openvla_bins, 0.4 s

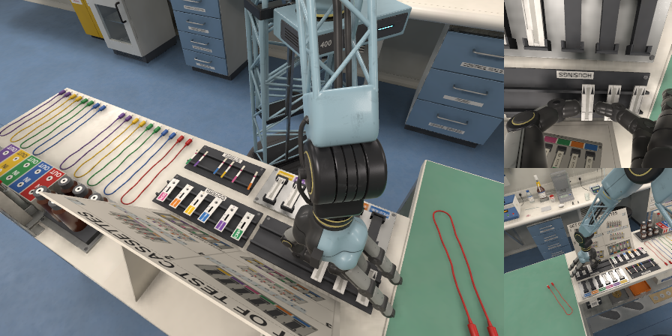R 137 189 552, 10 68 73, 86 31 -40, 21, tips 0 -23 157, 30 124 158, 0 20 160, -30 124 157. Camera 565, -5 -65 -75

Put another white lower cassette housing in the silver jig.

128 128 128 128 128 128 17 128 132 129 128 128 128 128 124 128 128 128 128
